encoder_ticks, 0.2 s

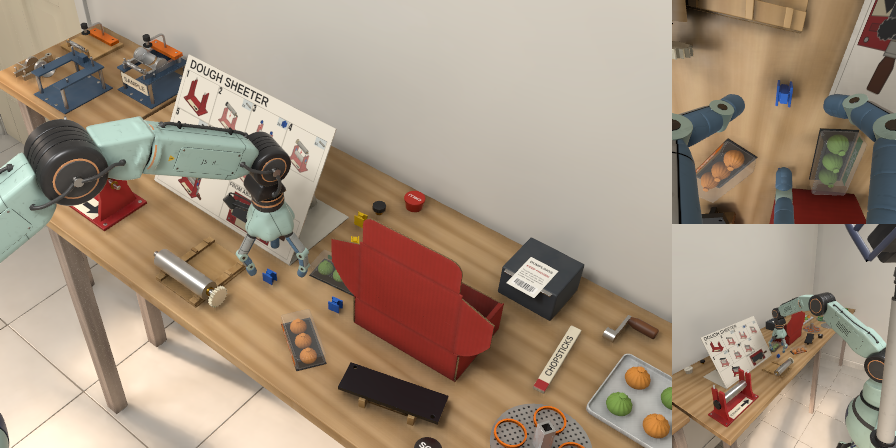R joints 14 50 61 1 62 0, 617 -158 921, 1 -1 -100, 97 -25 1, 88, tips 0 -47 147, 41 23 146, -53 31 147. Torso joints 282. Base. Camera -99 -1036 2076, 52 51 -69, 70 -71 0
2205,2612,2744,2063,2748,2052,88,0,-47,147,41,23,146,-53,31,147,282,0,0,2048

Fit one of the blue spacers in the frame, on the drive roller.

2207,2616,2737,2074,2753,2047,87,0,-47,147,41,23,146,-53,31,146,282,0,0,2048
